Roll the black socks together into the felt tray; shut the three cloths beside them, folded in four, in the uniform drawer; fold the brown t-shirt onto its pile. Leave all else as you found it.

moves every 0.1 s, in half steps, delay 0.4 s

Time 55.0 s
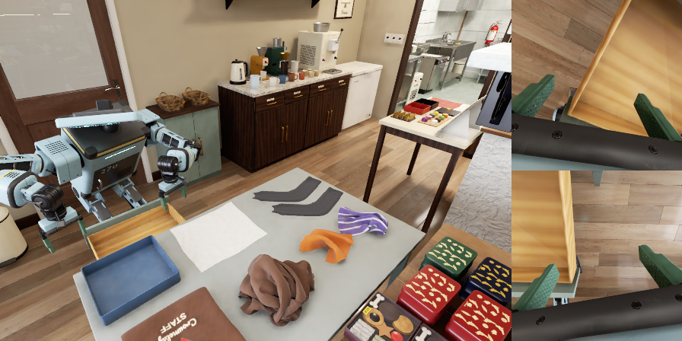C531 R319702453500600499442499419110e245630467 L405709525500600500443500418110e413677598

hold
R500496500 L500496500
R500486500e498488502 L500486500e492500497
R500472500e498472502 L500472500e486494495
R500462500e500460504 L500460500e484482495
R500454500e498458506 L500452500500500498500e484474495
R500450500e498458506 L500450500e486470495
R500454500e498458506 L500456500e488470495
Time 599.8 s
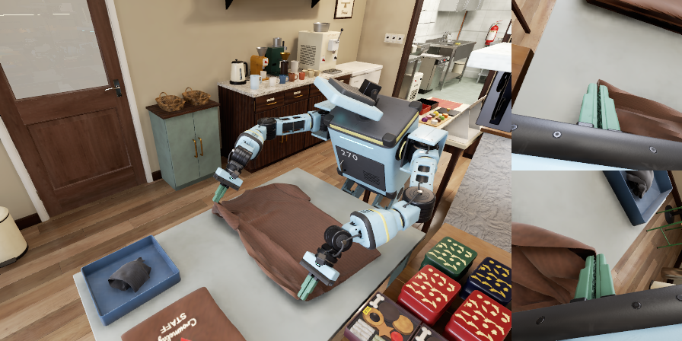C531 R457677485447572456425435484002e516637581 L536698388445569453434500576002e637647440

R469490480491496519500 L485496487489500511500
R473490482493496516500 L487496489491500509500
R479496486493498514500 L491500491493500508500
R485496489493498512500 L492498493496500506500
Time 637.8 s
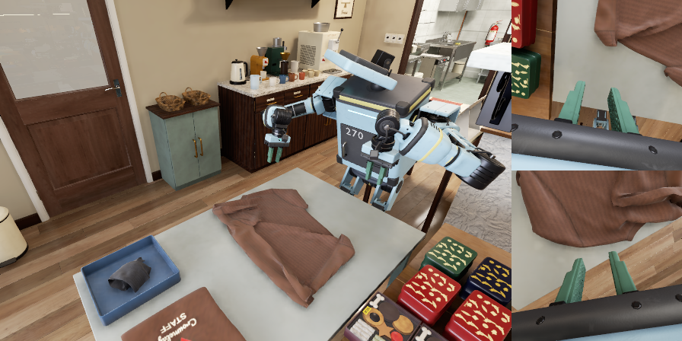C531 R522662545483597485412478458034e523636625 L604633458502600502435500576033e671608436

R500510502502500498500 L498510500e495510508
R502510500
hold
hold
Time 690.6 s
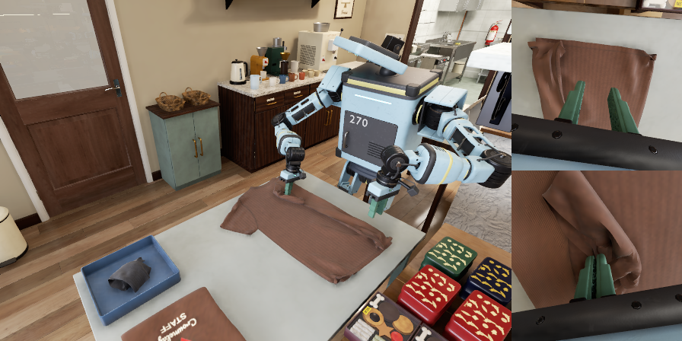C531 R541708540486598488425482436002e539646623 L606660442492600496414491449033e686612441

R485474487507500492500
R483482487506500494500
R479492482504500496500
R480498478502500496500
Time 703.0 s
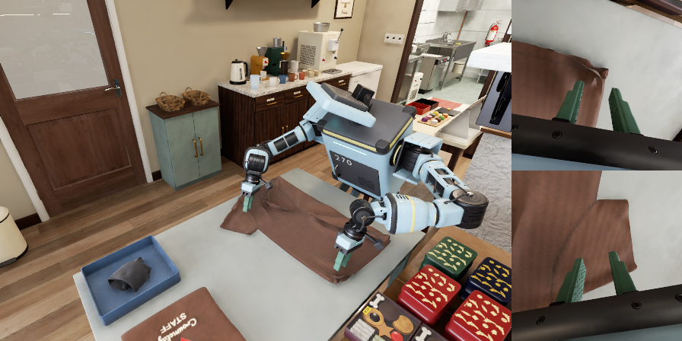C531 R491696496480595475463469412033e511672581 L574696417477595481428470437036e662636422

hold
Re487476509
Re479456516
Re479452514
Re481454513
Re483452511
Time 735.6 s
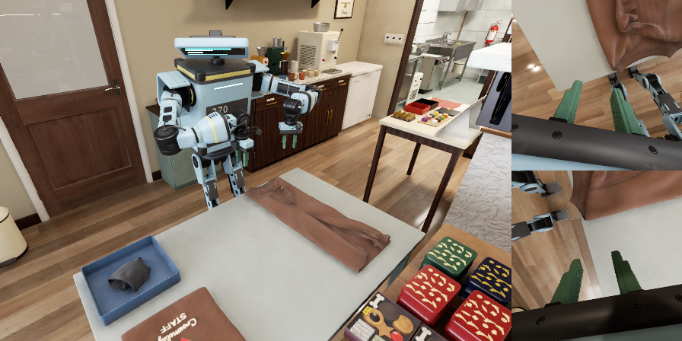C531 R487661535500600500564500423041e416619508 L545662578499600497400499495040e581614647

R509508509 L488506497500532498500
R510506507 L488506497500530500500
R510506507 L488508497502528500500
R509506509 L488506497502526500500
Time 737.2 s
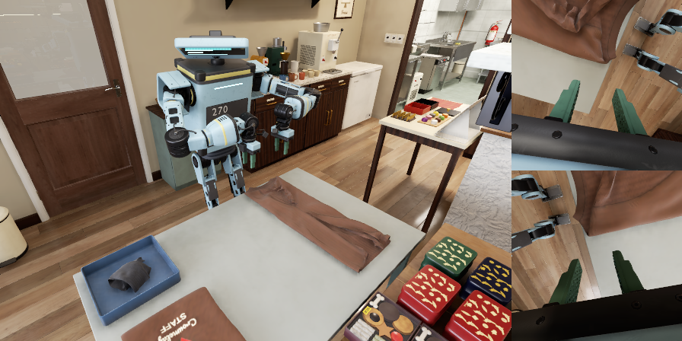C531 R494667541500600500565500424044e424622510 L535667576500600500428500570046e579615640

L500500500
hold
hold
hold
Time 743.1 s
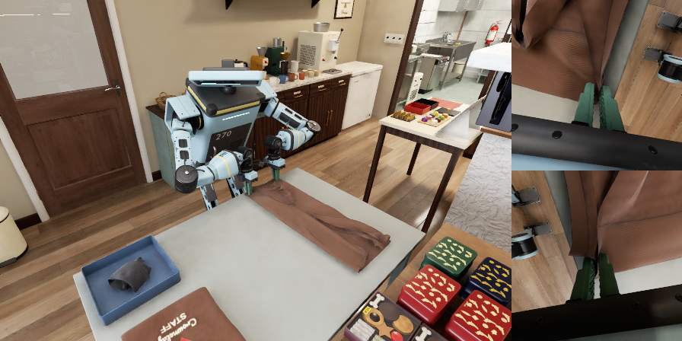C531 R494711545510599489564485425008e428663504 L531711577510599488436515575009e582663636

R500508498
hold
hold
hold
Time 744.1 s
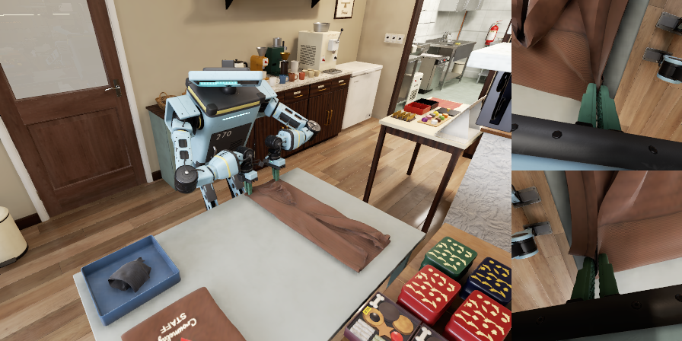C531 R494710545509599490565486425007e428662504 L531710577509599489435515575004e582663635

R485482517508500507500 L487482515508500507500
R482486521506500504500 L485486519506500506500
R480488525506500504500 L480490525506500504500
R478490526506500506500e506486494 L476492528508500505500e505486492
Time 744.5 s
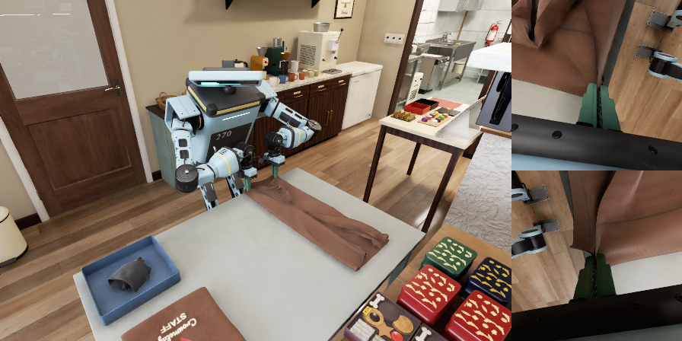C531 R492706548505600494565492425003e429661503 L529706580506600493435509575003e583661635

R476492526506500506500e509474489 L476490526508500505500e509474489
R478490524508500507500e505482492 L480490525506500506500e507484492
R482488521508500507500 L482490521506500506500
R489486513508500505500 L489486513508500505500
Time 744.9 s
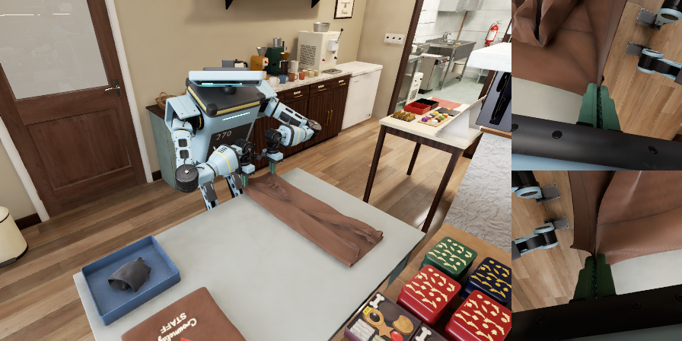C531 R487703552502600499565498424003e429661503 L525703584502600498435502576003e583661634

R496482506506500504500 L496480506508500505500
R500478500506500506500 L498478500508500507500
R502472498508500507500e507472492 L502474498508500507500e508472495
R504470496508500507500e507456486 L504470496506500506500e513458491
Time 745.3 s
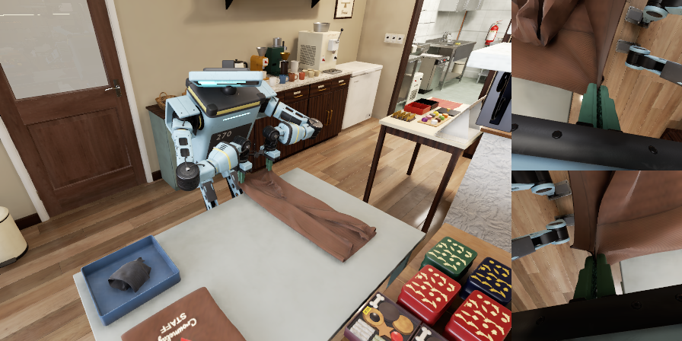C531 R483700558497600504565505424003e430657502 L521700589497600503435496576003e584658632

R505468492506500506500e507462488 L507468492506500504500e511462493
R507466490506500504500 L507466492508500505500
R509466491506500504500 L509466491508500507500
R509468489506500504500 L511468489506500506500
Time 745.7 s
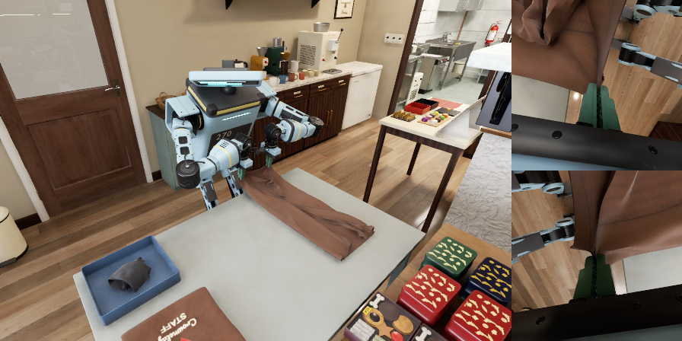C531 R483694557493599509565511425003e432651500 L521694589493599508435489575003e585652630

R513470485506500504500 L513470485506500504500
R518472479506500506500e507468492 L518472479506500504500e505468490
R524472472506500506500e509456491 L524472472506500504500e509456493
R531472466506500504500e506464494 L531472466506500504500e505464492
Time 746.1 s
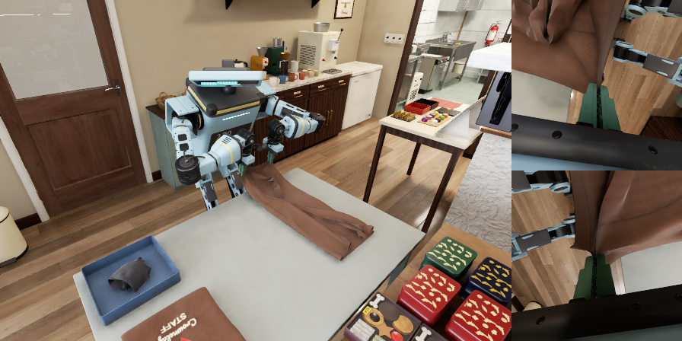C531 R485688555490599512564516425003e433648499 L522688587489599513435483574003e586648629

R535474461506500504500 L533474462506500504500
R535476457504500504500 L535476459
R538478455504500502500e512464499 L537480457502500502500e499468486
R539480455e514458499 L539480455e499460484
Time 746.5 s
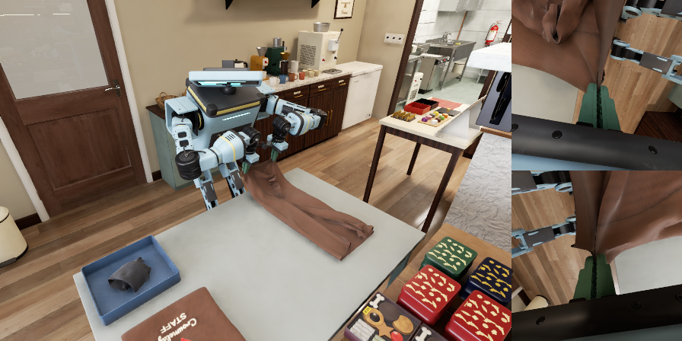C531 R490680549485597517564523426003e435639498 L528680581485597517436477574003e588640627

R542482453e518472503 L542482451e495472482
R544486449 L544486449500500500500e494482479
R548486443 L548486443e490470473
R551488440e529474510 L553486440e488466471
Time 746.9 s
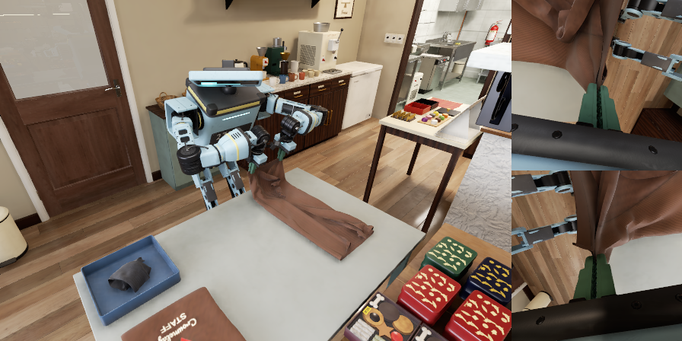C531 R499675539483596520563526427003e438633498 L536675572483597519437474573003e587633624

R553486438e533462513 L553486438e484474469
R553490438e535472515 L553490440
R548492443e537484517 L550492444
R544492449 L544492449
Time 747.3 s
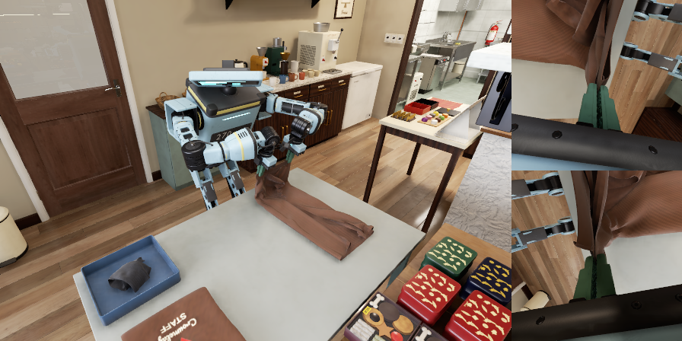C531 R508672529483596520563527427003e442631499 L545672561483597520437474573003e586630621

R537492457 L535490459500500498500
R526496468 L526494468
R513498483 L515498483
R504500494
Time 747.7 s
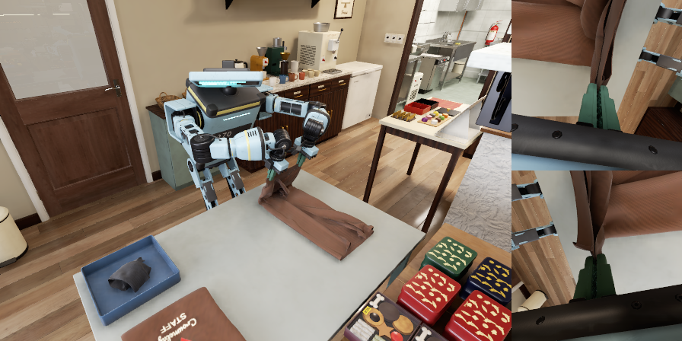C531 R519670516483596521563527427003e450625502 L556670548482596520437474573003e582626613

hold
hold
hold
hold
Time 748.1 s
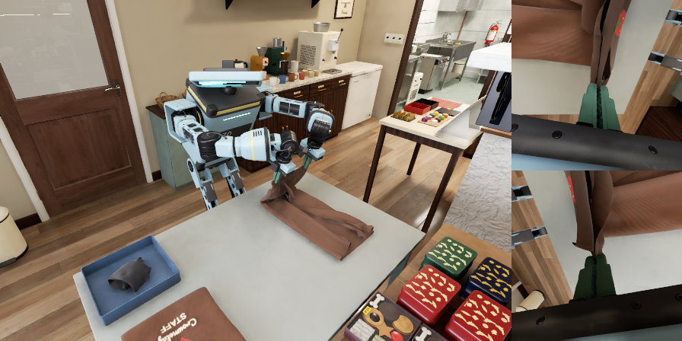C531 R523669510483596520563526427003e456623506 L561669542483597520437474573003e579625608

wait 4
B503500500
B513501500
B527501500
B541501500
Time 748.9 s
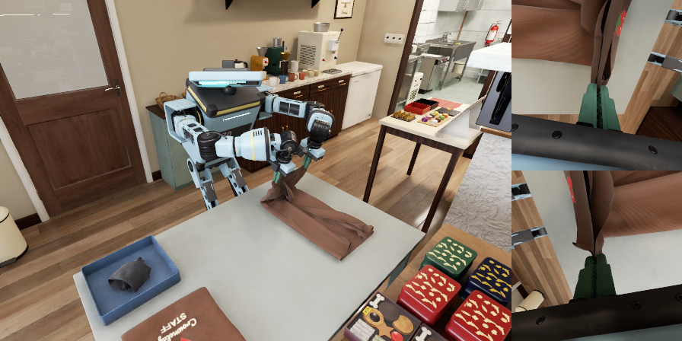C531 R523669510483596520563526427003e456623506 L561669543483597520437474573003e579625608

B552501500
B557501500
B557502500
B553502500
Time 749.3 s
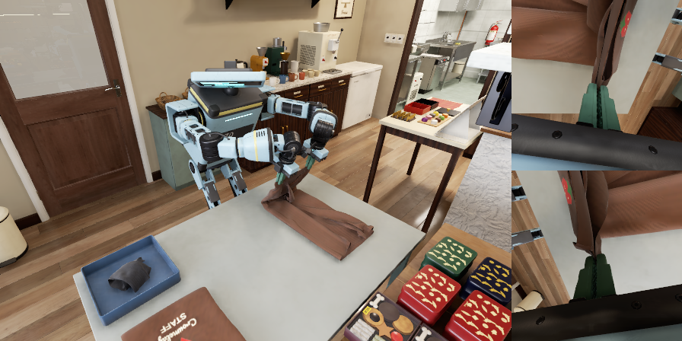C531 R530668503483597520563526427003e463623497 L568668535484597519437475573003e586625600

B546501500
B534501500
B519501500
hold
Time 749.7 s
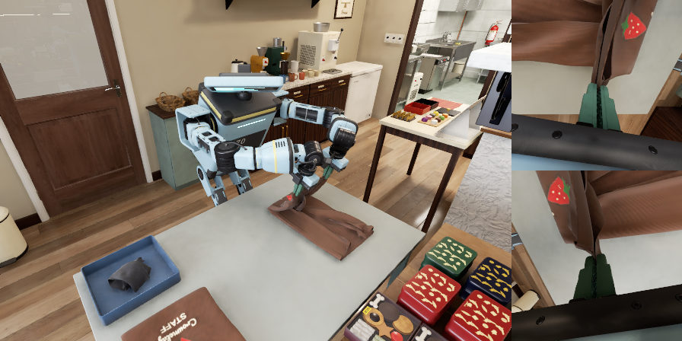C531 R545669485483596520563526427003e476623483 L583669517483597520437474573003e598625585

hold
hold
hold
hold
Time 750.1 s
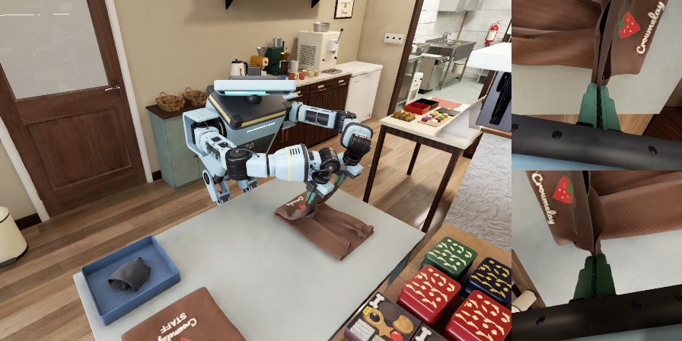C531 R554669475483596520563527427003e486623471 L591669507483597520437474573003e609625573

hold
hold
hold
hold
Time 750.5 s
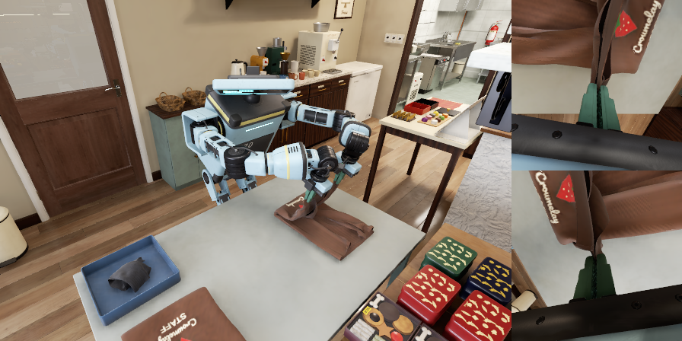C531 R553669476483596520563526427003e486623471 L591669508483597520437474573003e608625574

hold
hold
hold
R509506491498500498500 L509506491498500498500
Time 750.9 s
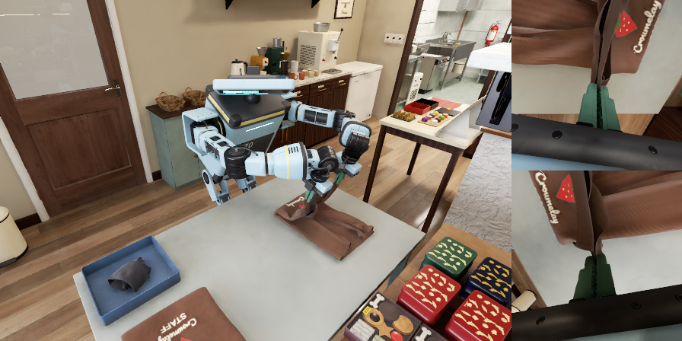C531 R553669476483596520563526427003e486623471 L591668508483597520437474573003e608625574

R517512481496500498500 L517512481496500498500
R524518474496500498500 L524518474496500498500
R528520468494500496500 L528522468494500496500
R531524464492500493500 L533524464492500493500
R533526462490500493500 L533526464492500493500
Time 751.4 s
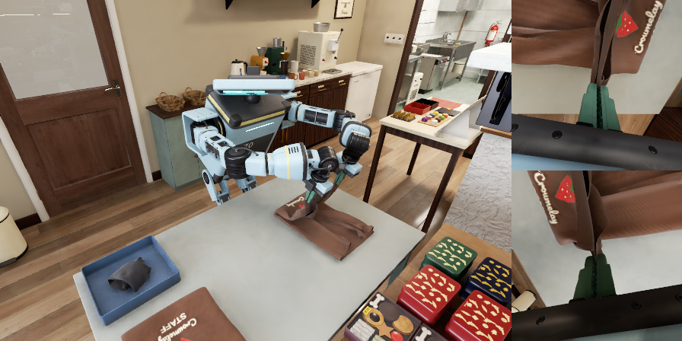C531 R554669475484597519563525427003e486623472 L591669508484597519436475573003e608625573

R531526464490500493500 L533526464492500493500
R531526466491500491500 L531526466493502491500
R528528468491500491500 L528528470491500491500
R526530470491500491500 L526530472491500491500
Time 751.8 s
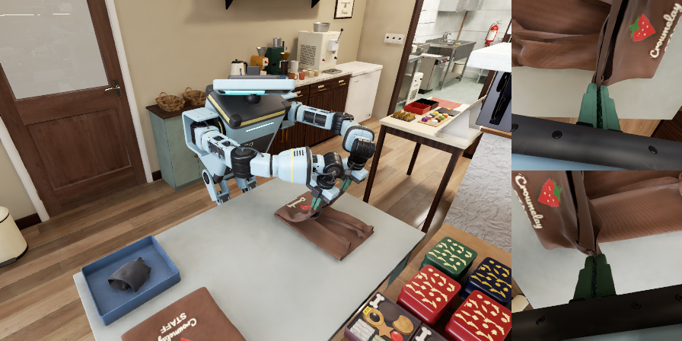C531 R561674467487598515564520426003e493625477 L598674500487598515436481574003e604627568

R526530472489500491500 L528530474491500491500
R524532472489502491500 L526532474489500491500
R524532474489502491500 L526532476487500489500
R524532476489500489500 L524532476487500489500
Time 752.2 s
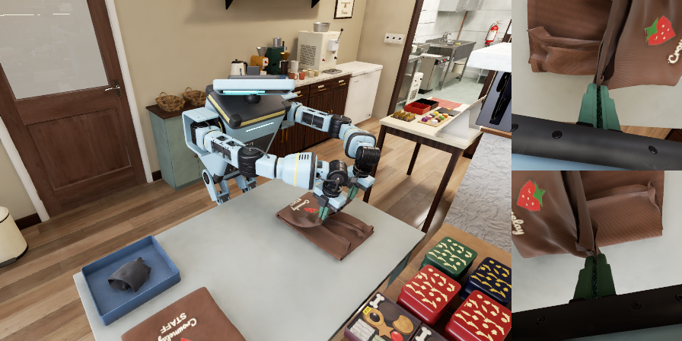C531 R566680461492599510565513425003e498627480 L604679493492599510435487575003e601628565

R522530478489500489500 L522530478489500491500
R518530477489500491500 L520530479491500491500e494506496
R516530479489500491500 L517530481491500491500
R515528481491500491500 L517528483491500491500
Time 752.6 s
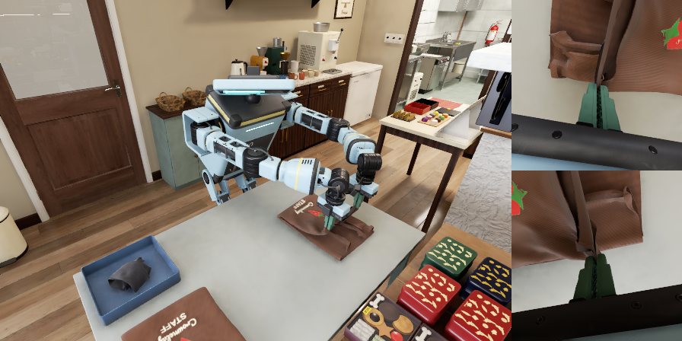C531 R572687455498600502565503424003e502630484 L610687488499600502435498576003e599631563

R515528483490500493500 L515530485491500491500
R515528485490500493500 L515528485490500493500
R513526485492500493500 L515526487492500493500
R509524485492500493500 L511524489492500493500
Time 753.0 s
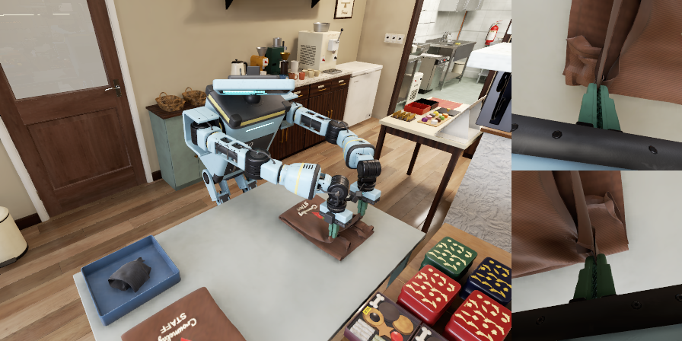C531 R576693450505600494565492424003e503633486 L614693483505600494435508576003e598633562

R509520489492500493500 L509520491494500494500
R509514493 L509514493496500496500
R504508494 L504508494496500498500
hold
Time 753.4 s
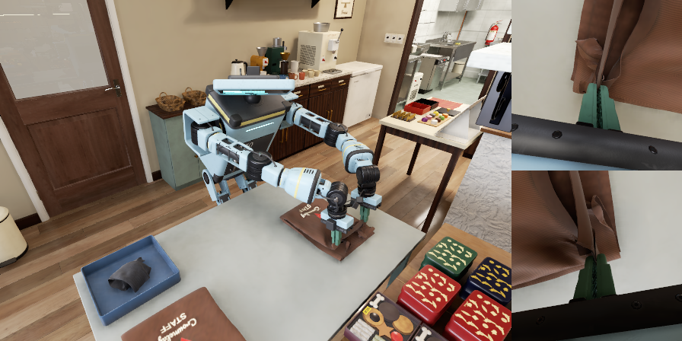C531 R579700446511599487564483425003e505637489 L618700480511599487436517575003e597638562

hold
hold
hold
R500500500
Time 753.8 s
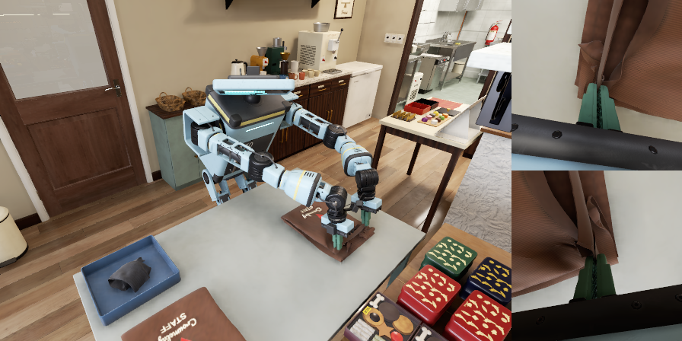C531 R580703445513598485564480426003e507639491 L619703478513598484436521574003e597639562

R500500500498500500515 L502500500500500500514
R500502498498500498505 L502502500500500500505
R502502498498500498509 L500502498498500498509
R502504498 L500504498
R504504500498500498510 L502504498498500498508
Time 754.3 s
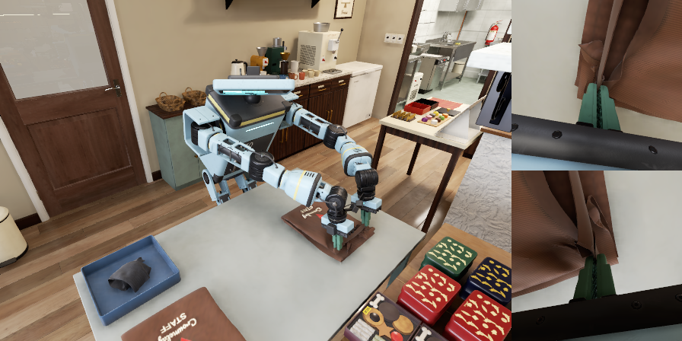C531 R580703445513598485564480426003e506639490 L619703478513598484436521574003e597639562

R502504498 L502504496498500498500
R502502496496500498500 L502502496496500498500
R506500494494500496500 L504500494494500496500
R509500491494500494500 L511500491494500494500
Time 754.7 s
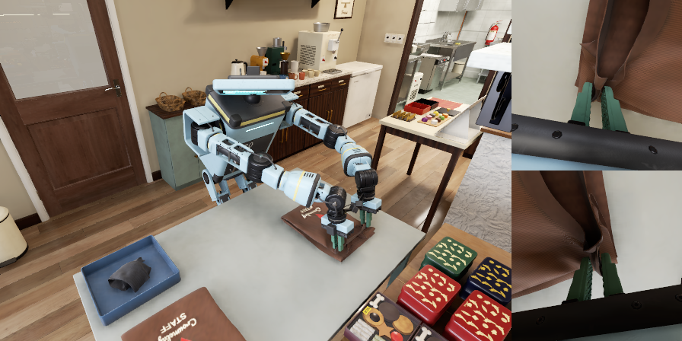C531 R581703445514598483564478426021e505639489 L620703478514598483436522574021e597639562

R511500485492500493500 L513498485492500493500
R513498481491500491500 L515498483490500493500
R513498481491500491500 L517498483491500491500
R511498481490500493503 L515498485491500491500
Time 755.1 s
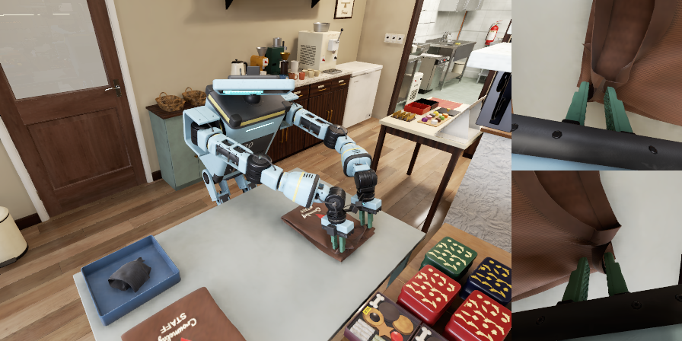C531 R581704444516597481563475427022e504639488 L620704477517597481437525573022e598640563

R511498487492500493500 L511498487490500493500
R509496491494500494503 L509496491494500496505
R504486494 L504488496
R500474498500500500503e497478490 L500474500500500500504
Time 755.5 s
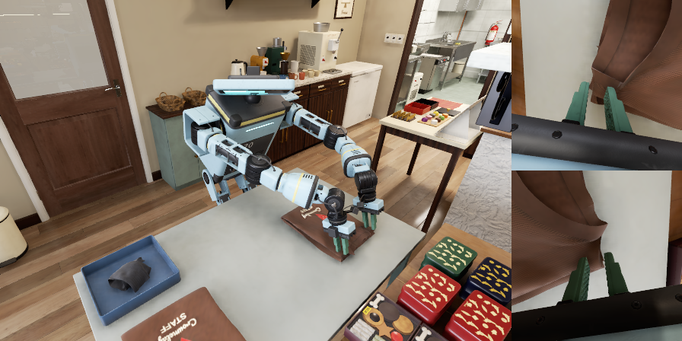C531 R584703440522594475561467429022e504640488 L624703474522594475438533571022e597640563

R498460502 L500460504
R496452504500500502503 L498452504500500500503
R496454506 L496454504e513470509
R495460508502500500504 L494462506502500502503
